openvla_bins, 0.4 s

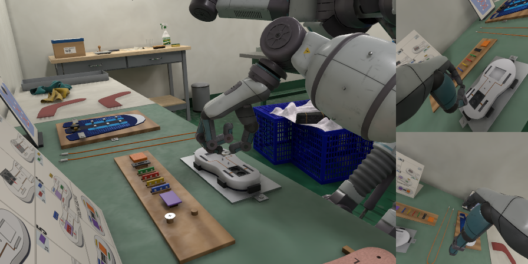R -102 -381 877, 7 95 31, -97 14 -21, 119, tips 21 -14 152, 30 130 154, 6 130 155. L 60 48 696, 4 95 31, 100 -5 3, 3, tips 24 -42 133, 27 -74 136, 9 -56 81. Camera 351, -7 -95 -32

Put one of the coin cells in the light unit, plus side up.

128 128 128 128 128 128 255 128 128 128 128 128 128 128 128 128 147 141 150 124 65 107 1 128 128 128 128 128 128 128 128 128
